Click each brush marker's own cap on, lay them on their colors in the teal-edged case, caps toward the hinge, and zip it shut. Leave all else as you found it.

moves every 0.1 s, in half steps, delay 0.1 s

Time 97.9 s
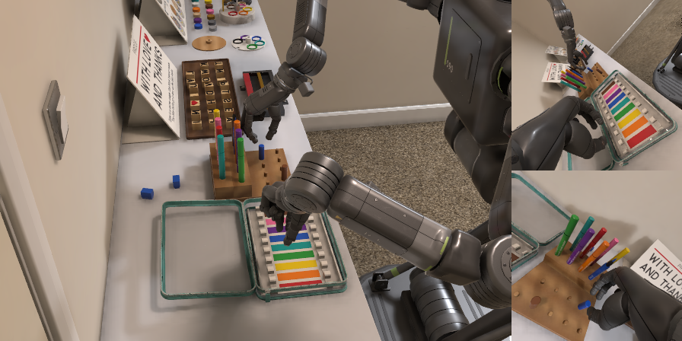C537 R501693540500600500401500487019t515530624i524564625m506563626r490540566l478539559e541609613 L511678441483598498512500401020t515471625i524436625m506436625r490459566l479461560e587654393

R503538501t500504500i500496500m500495499
R503518501t500504500i500496500m500496500
Ri500496500m500496500
R501498502t500501500i499496500m500496500
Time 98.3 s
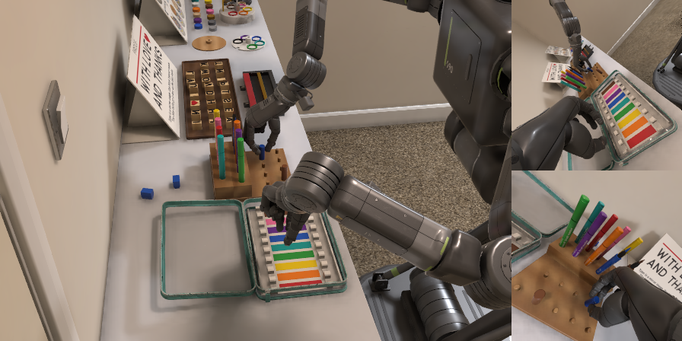C537 R501700540500600500401500487008t515534624i524559625m506556625r490540566l478539559e540614611 L511678441483598498512500401020t515471625i524436625m506436625r490459566l479461560e587654393

Rt500502499i499500499m500500499
R501496502t501507498i499498499m500499499r500501498l501500498
R501478502r500500497
R500454500m500498499r500500497l501500497
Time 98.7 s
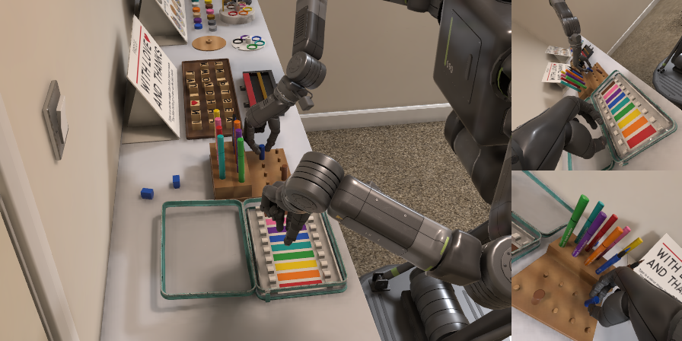C537 R501700540500600500401500487007t515535624i524559625m506556625r490540565l479539558e540614611 L511678441483598498512500401020t515471625i524436625m506436625r490459566l479461560e587654393

R502434499t500505499i499496499m500497499r500500497
R504420498r500500497l500500498
R501404497r500500497l500500498
R499392494e517432503
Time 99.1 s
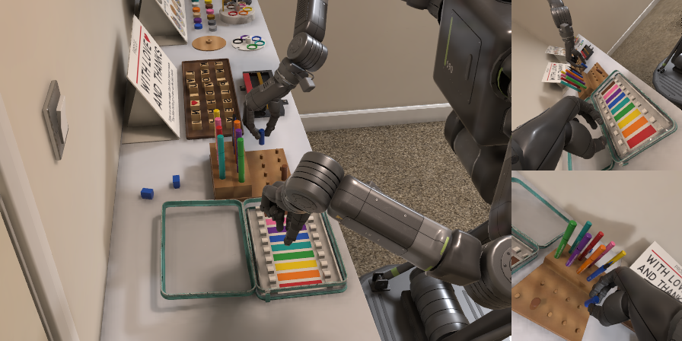C537 R501689539500600500401500487006t515536624i524558625m506555625r490540561l479539556e542607613 L511678441483598498512500401020t515471625i524436625m506436625r490459566l479461560e587654393

R497386488t500506498r500501498l501501498
R491390485
R462422480
R434456476r500501499l500501499
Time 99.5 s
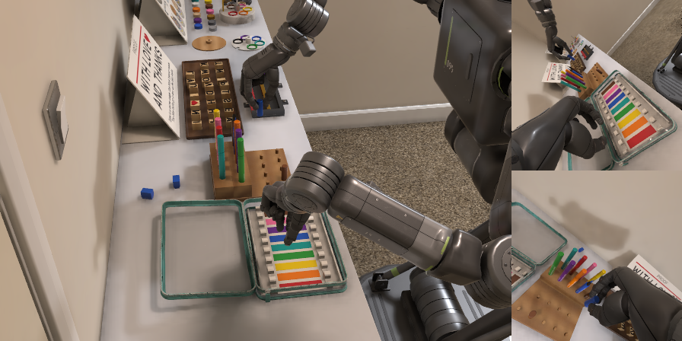C537 R500667537500600500401500487006t515536624i524558625m506555625r490541559l479540553e545594614 L511678441483598498512500401020t515471625i524436625m506436625r490459566l479461560e587654393

R432490481
R446508488
R471510496r499501499
hold
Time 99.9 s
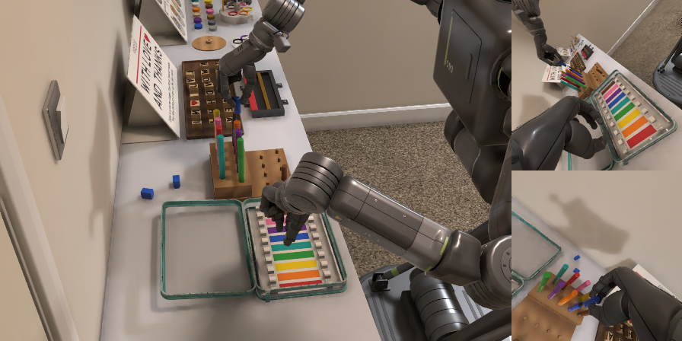C537 R486663533500600501401500487006t515536624i524558625m506555625r490541558l479541552e542594607 L511678441483598498512500401020t515471625i524436625m506436625r490459566l479461560e587654393

hold
hold
hold
R499510503
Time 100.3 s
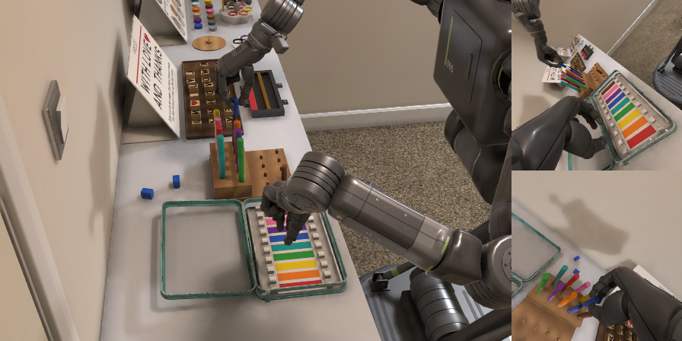C537 R486663533500600500401500487006t515536624i524558625m506555625r490542557l479541552e541594607 L511678441483598498512500401020t515471625i524436625m506436625r490459566l479461560e587654393

R500522504t500504499i500497499m500498499
R502528504t500501500i500499500m500499500
R503528501t500499500i500501500m500501500
R503528501t500499500i500502500m500502500e495508494
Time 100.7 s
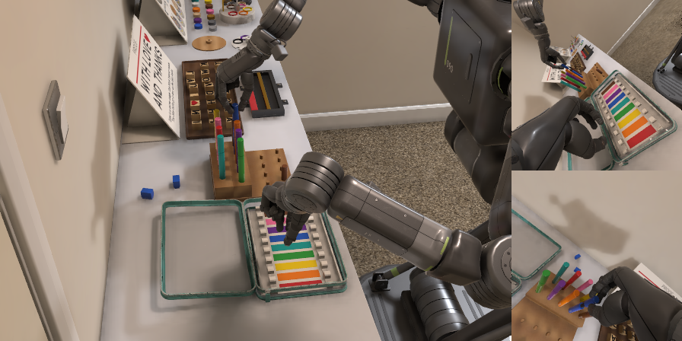C537 R486668533500600500401500487007t515535624i524559626m506555625r490542557l479541552e540596607 L511678441483598498512500401020t515471625i524436625m506436625r490459566l479461560e587654393

R503528501t500498500i500502500m500502500
R503516501498500501500t500498500i500503500m500503500
Rt500496500i500504500m500504500
Rt500497500i500503500m500506500r500498503l500499502
